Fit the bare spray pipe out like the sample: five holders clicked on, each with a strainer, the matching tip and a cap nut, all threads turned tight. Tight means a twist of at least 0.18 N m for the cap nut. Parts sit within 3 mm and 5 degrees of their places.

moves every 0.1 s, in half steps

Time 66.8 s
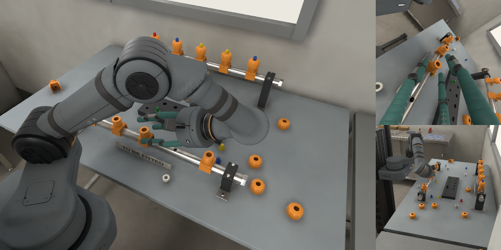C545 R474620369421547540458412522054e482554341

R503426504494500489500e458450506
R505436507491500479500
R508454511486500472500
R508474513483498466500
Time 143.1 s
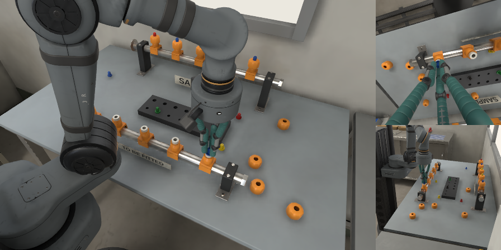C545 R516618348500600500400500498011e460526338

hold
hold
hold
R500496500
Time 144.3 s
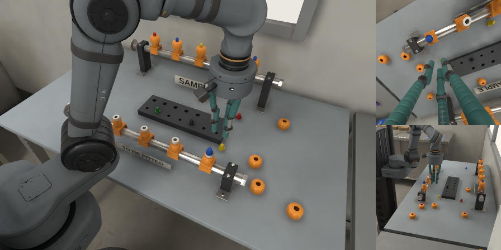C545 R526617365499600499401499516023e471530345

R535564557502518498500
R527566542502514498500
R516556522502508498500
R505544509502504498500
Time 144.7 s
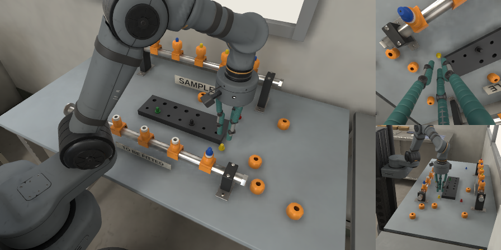C545 R531630373499600499403499525023e480536353

R500528502
R500514502
hold
hold
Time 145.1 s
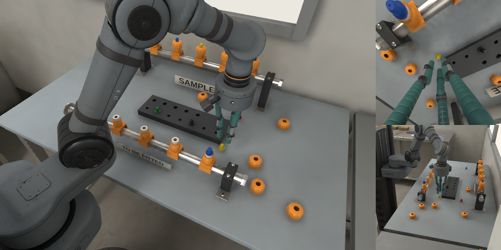C545 R531633373499600500403499525023e481536353

hold
hold
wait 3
R495504497
R491508495
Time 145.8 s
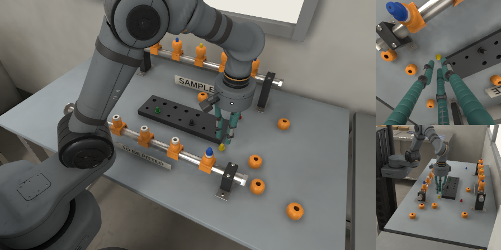C545 R531633373500600500403500525023e480536353

R491516495
R493526495
R495532497
R500530498500500498500
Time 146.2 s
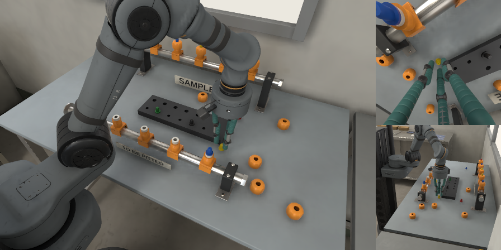C545 R529639372500600500403500525023e481537354

R500526500
R500520500500500500485
R500512500
R500504500
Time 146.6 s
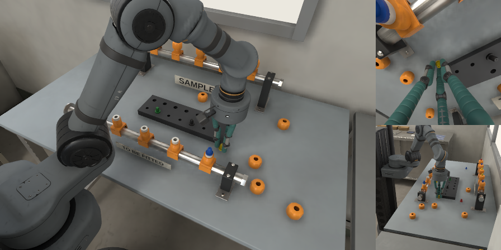C545 R529643372500600500403500525013e482538354

hold
R500500500
hold
hold
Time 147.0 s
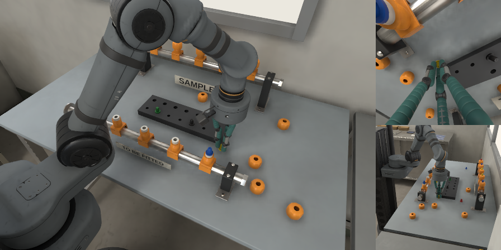C545 R529643372500600500403500525011e482538354

R500490500
R500478500
R498454500
R494432499
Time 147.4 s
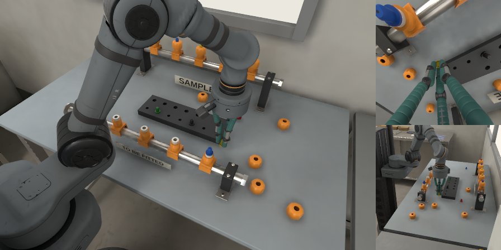C545 R529635372500600500403500525011e480536353

R474420492
R451420483
R436422478
R430428476
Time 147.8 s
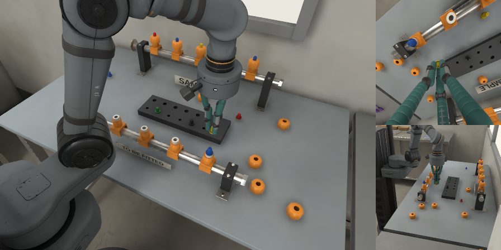C545 R518618368501600500403501525011e467529348

R427442475
R425458475e422488482
R425478475
R430494478
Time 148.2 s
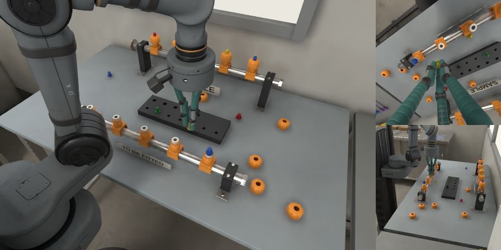C545 R502610363501600501403501525011e449526343

R451500483
R472502490
R487502496
hold
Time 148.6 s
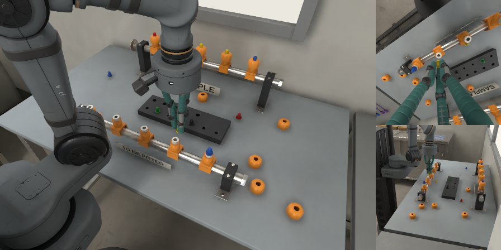C545 R497610361500600500403500525011e442526341

hold
hold
hold
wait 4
R495504497
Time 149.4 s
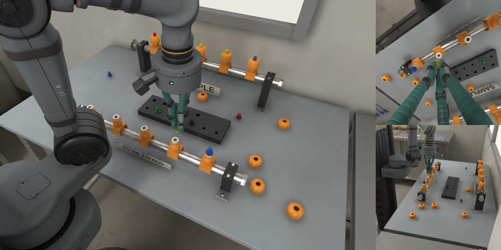C545 R497610361500600500403500525011e442526341

R491510493
R487520492
R485526492
R489524496
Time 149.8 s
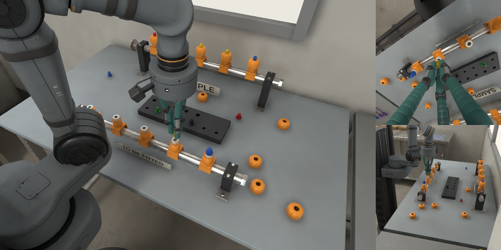C545 R494614360500600500403500525011e440526340

R498518498
R500514500
R500512500
hold
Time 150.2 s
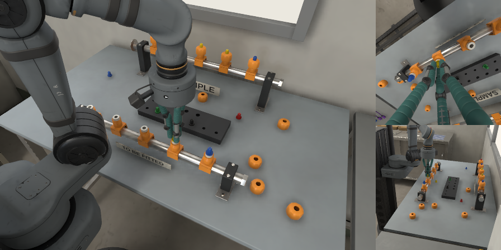C545 R494617359500600500403500525011e440526341

R500504500
hold
hold
R500504500500500500512
hold
